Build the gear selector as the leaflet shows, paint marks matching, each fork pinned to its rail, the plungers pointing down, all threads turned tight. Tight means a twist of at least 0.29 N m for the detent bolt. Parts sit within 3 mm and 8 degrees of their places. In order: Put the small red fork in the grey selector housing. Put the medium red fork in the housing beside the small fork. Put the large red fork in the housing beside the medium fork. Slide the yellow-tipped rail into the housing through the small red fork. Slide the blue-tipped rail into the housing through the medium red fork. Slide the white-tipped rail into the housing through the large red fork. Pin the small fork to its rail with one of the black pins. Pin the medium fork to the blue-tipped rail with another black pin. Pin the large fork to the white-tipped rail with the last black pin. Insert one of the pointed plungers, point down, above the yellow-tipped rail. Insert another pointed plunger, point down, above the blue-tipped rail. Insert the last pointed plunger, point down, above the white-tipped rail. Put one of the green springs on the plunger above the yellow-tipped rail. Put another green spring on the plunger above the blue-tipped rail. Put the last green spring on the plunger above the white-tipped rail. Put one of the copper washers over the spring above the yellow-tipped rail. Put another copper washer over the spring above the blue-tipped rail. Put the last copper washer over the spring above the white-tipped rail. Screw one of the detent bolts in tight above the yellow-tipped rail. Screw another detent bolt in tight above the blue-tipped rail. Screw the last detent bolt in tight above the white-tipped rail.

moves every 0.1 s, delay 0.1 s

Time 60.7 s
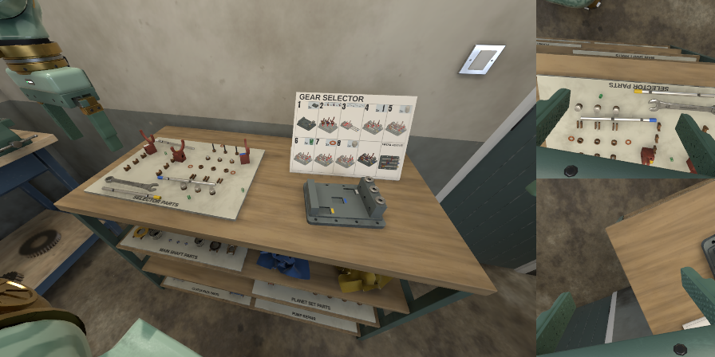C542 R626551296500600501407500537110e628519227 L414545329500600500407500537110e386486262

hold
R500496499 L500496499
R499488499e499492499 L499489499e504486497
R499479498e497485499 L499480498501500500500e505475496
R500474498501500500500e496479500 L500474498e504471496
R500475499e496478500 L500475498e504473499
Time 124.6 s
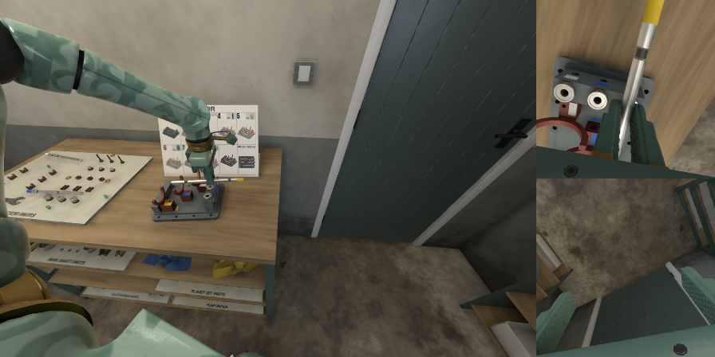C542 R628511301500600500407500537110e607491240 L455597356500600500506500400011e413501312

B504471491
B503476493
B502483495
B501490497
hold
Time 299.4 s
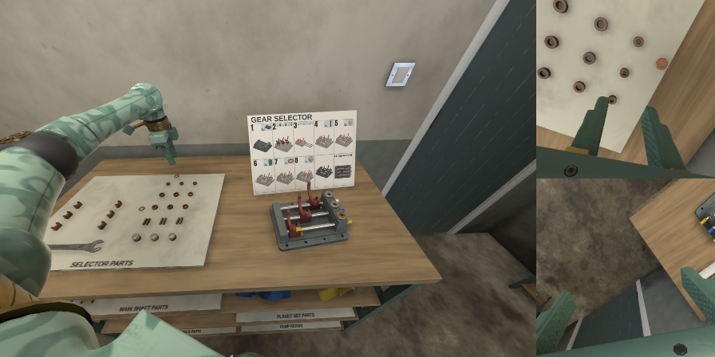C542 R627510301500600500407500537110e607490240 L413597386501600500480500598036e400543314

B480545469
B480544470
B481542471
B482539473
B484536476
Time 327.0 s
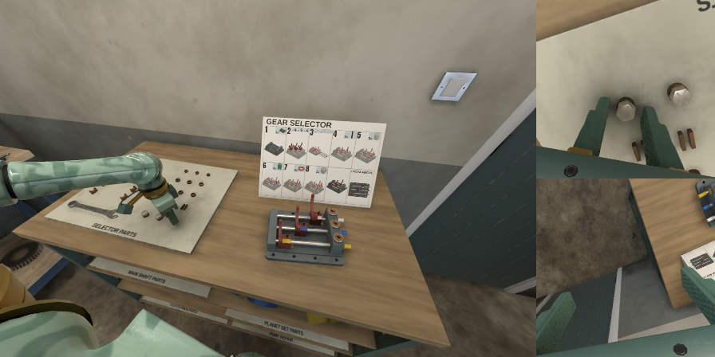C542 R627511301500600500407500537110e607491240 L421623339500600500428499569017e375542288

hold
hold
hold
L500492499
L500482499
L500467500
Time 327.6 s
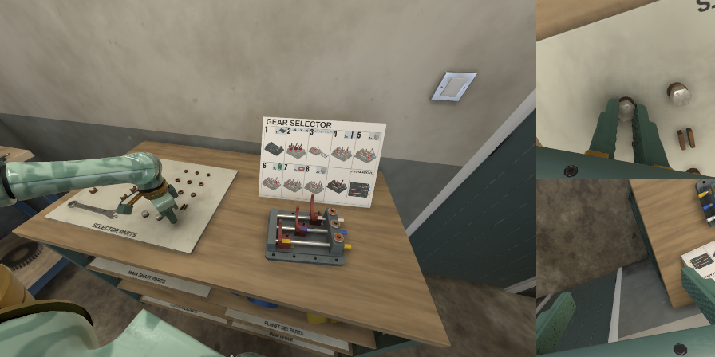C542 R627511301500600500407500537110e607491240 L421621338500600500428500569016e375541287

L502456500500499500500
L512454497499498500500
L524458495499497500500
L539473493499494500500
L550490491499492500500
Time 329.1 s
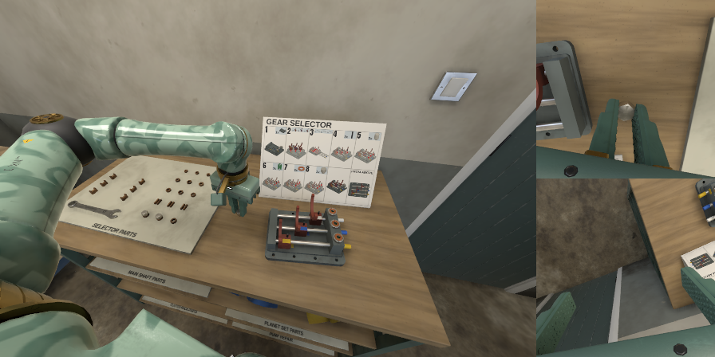C542 R627511301500600500407500537110e607491240 L487599325500600499409500541016e418537324

L556499490501492499500
L556499489501491499500
L556499489500491499500
L556499490500492499500
L557499490500492499500e554502497
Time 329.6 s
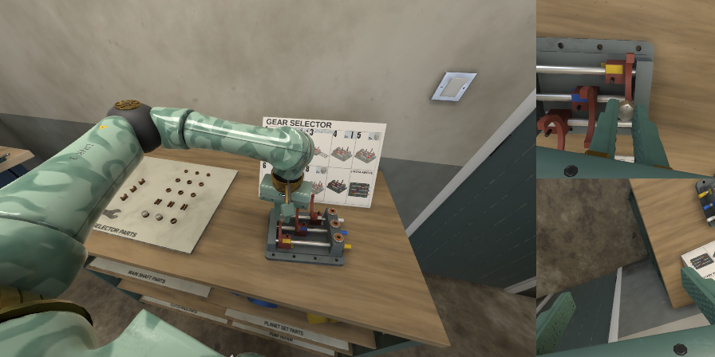C542 R627511301500600500407500537110e607491240 L517599319499600499403500526016e448534328

L557499489501492499500
L556500489501491499500
L553501490500492498500
L538508493500494498500
L522515496
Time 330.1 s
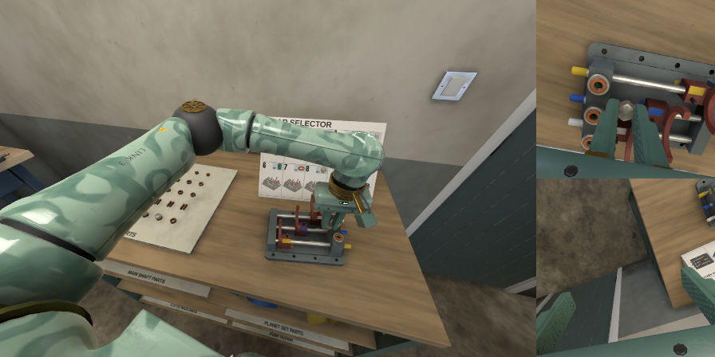C542 R627510301500600500407500537110e607490241 L545599313500600499401500511016e474535321

L509513499501499499500
hold
hold
hold
L499501499
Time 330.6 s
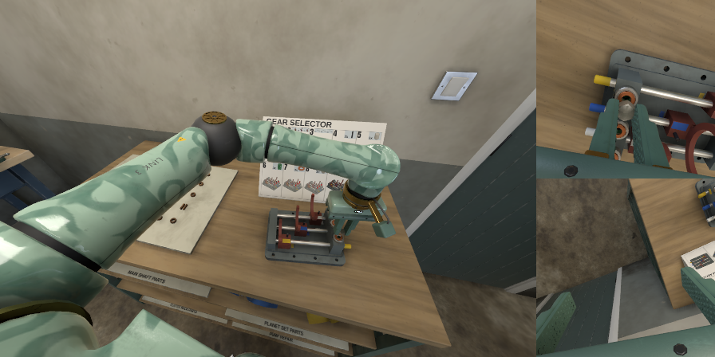C542 R627510301500600500407500537110e607490240 L549603312501600500400501509016e477537320

L499503498499500500500
L499504498
L499503499
L500503500
L500504500
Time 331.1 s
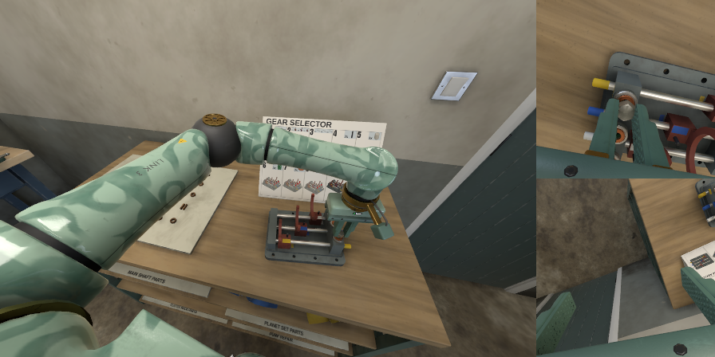C542 R627510301500600500407500537110e607490240 L549605312501600499400501509016e477539320

hold
hold
L500501500500521500500
L499501500500543500500
L499501500500552499500
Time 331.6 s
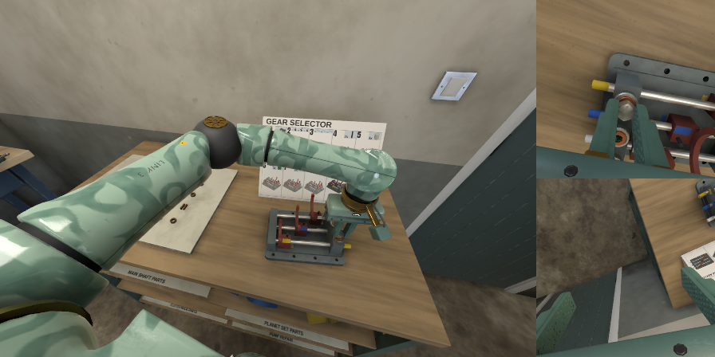C542 R627510301500600500407500537110e607490241 L549606312501600499402501520016e477540321

L499501500500553500500
L499501500501554500500
L500501500500553500500
L499501500500553500500
L499501500500553500500e499518497
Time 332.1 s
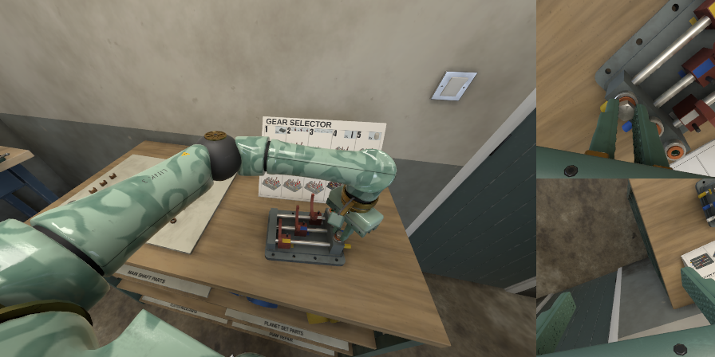C542 R627510301500600500407500537110e607490241 L549606312501600499470501595016e476548320

L499501500500554500500
L499501500500553500500
L499501500500553500500
L499501500500554500500
L499501500500554500500
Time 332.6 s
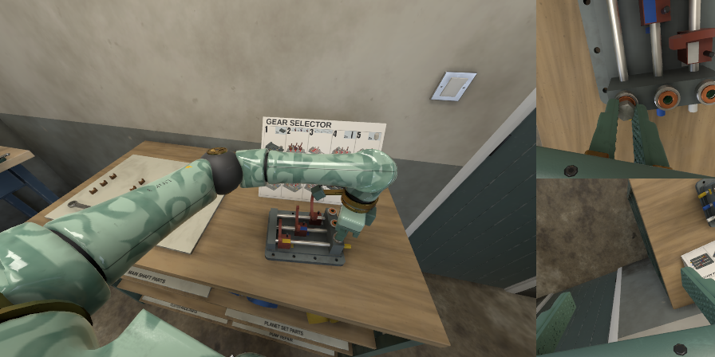C542 R627511301500600500407500537110e607491241 L549606312501600499562501579016e476556319

L499501500500553500500
L499501500500553500500
L499501500500553500500e501516494
L500501500500553500500
L500501499500553500500
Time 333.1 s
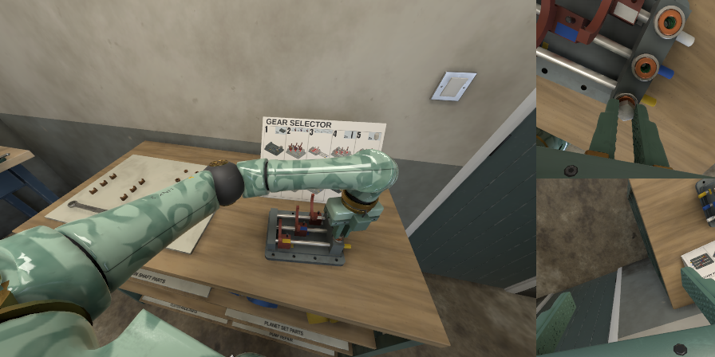C542 R627511301500600500407500537110e607491240 L549606312501600499600499493016e477563316

L500501499500554500500
L500501499499554500500
L500501499499553500500e502516491
L500501499500553500500
L500501499500553500500e501509495
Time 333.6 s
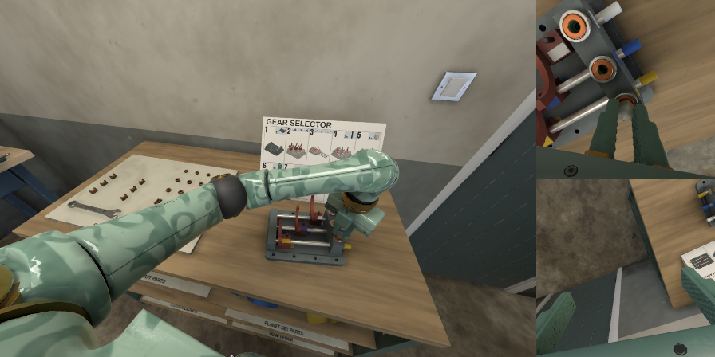C542 R627511301500600500407500537110e607491240 L549606312500600499551499414016e479569312

L500501499499553500500
L500501499499553500500e499501500
L500501499500550500500
L500501499500532500500
hold
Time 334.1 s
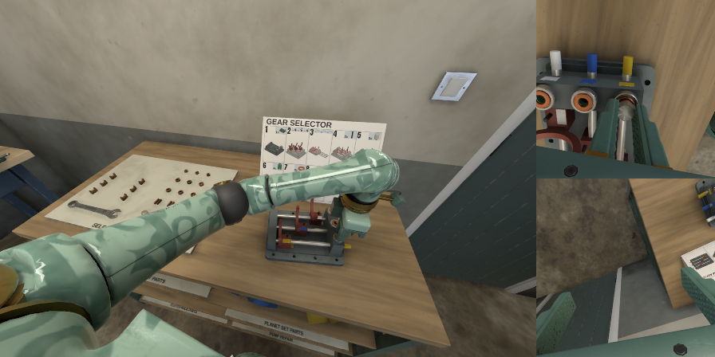C542 R627510301500600500407500537110e607491240 L549606312501600499468500405016e479570312

hold
hold
L500501499500500500511
hold
hold
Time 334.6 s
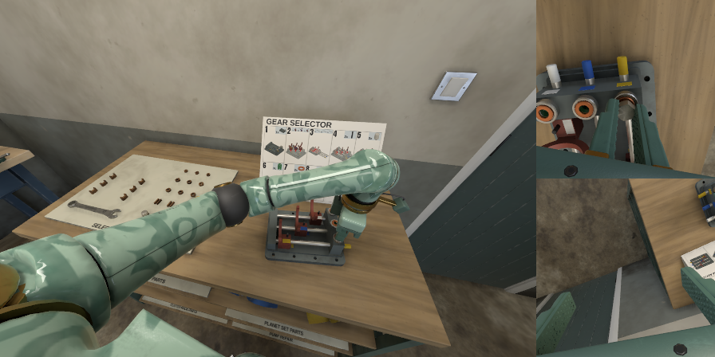C542 R627510301500600500407500537110e607491240 L549606312500600499458500409027e479571311

hold
L499499500500488499500
L499499500500467500500
L499499500500451500500
L500499500500446500500
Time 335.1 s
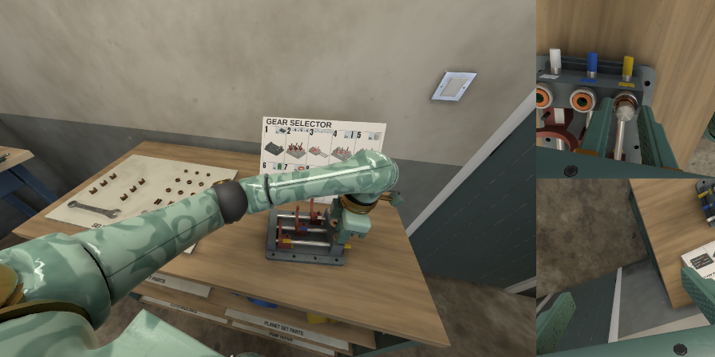C542 R627510301500600500407500537110e607490240 L549606312501600499499499400027e478568313

L500499500500445500500
L499499500500445500500e497489505
L499499500500446499500
L500499499500446499500
L500500499500446500500
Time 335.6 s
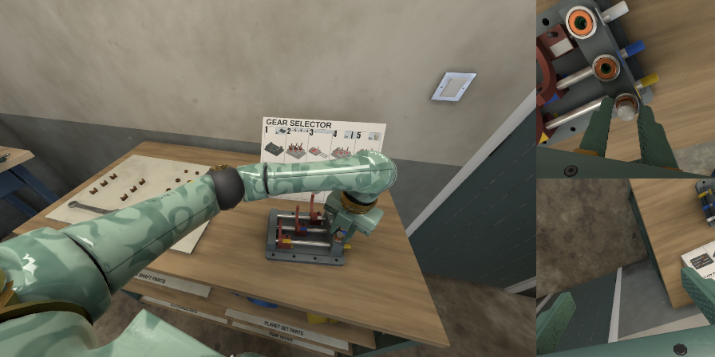C542 R628511301500600500407500537110e608491240 L549607312501600499584499445027e476562317

L500499500500445500500
L500499500500445500500
L499499500499446500500e499489504
L499499500499446500500
L500499500500446500500
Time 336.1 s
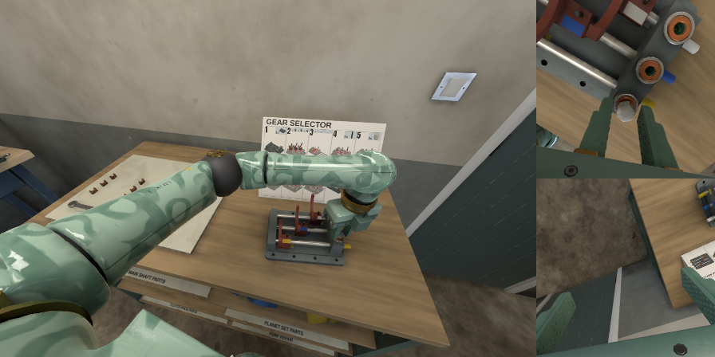C542 R628511301500600500407500537110e607491240 L549606312501600499591500542027e476554319

L500499499500445500500
L500499499500445500500
L500499500500446500500
L500499500500446500500e501489501
L499499499499446500500
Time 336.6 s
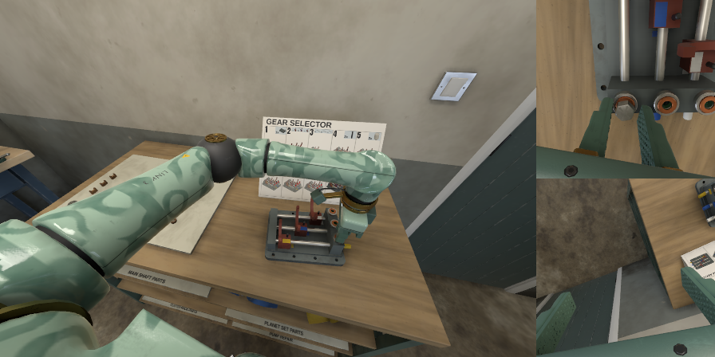C542 R627511301500600500407500537110e607491240 L549606312501600499513500599027e476547320

L499499499499446500500
L499500500500445500500
L500499500500446500500
L500499499500446500500
L500499499500445500500
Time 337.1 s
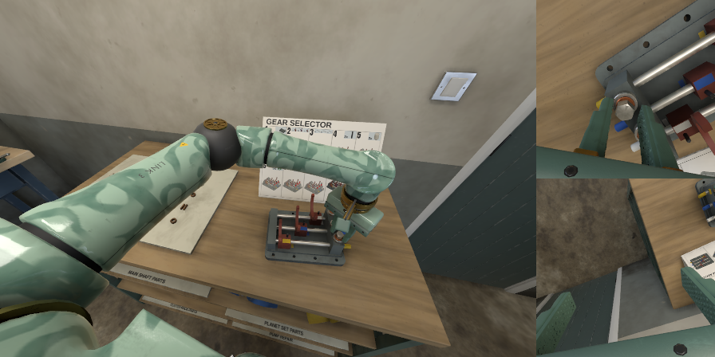C542 R627511301500600500407500537110e607491240 L549606312501600499423501564027e477539320

L500499500500445500500
L500499500500446500500
L499499500500458500500
L499500500500479500500
hold
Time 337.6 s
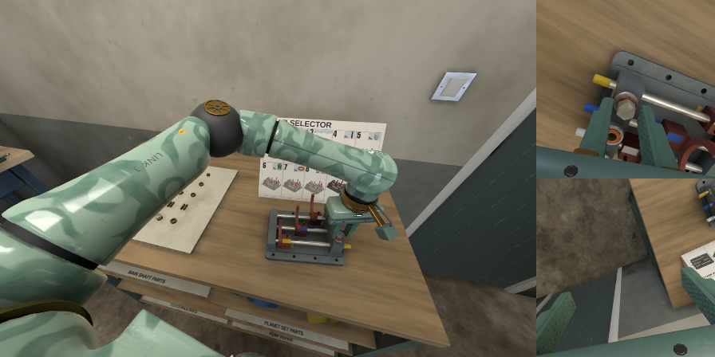C542 R627511301500600500407500537110e607491240 L549606312500600499400500492027e478532319

L500500499
L500499499500501499473
hold
L500500500500500500500
hold
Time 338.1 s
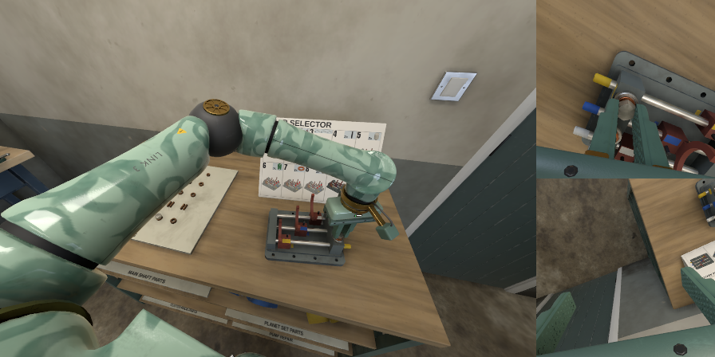C542 R627511301500600500407500537110e607491240 L549606312501600499400501491016e478532320

L500500500500503500500
L500500500500522500500
L500500500500542500500
L500500500500551500500
L499500500500552500500
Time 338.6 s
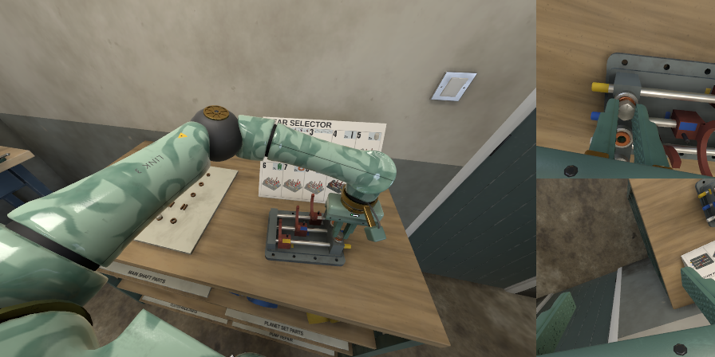C542 R627511301500600500407500537110e607491240 L549606312501600499408501540016e477536320

L499500500500552500500
L499500500500553500500
L499500500500553500500
L499500500500553500500
L499500500500552500500
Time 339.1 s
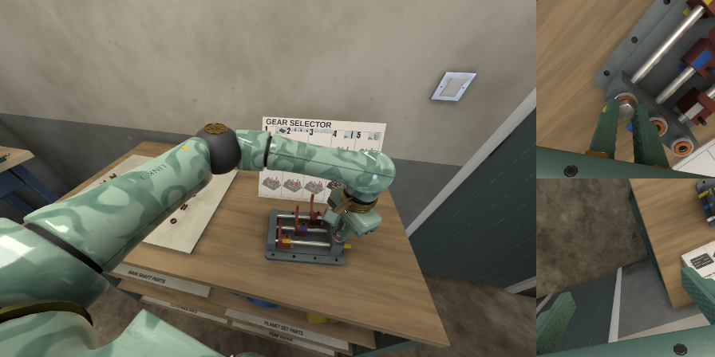C542 R627511301500600500407500537110e607491240 L549606312501600499482501598016e476544321

L499500500500552500500
L499500500500553500500
L499500500500553500500
L499500500500553500500
L499500500500553500500
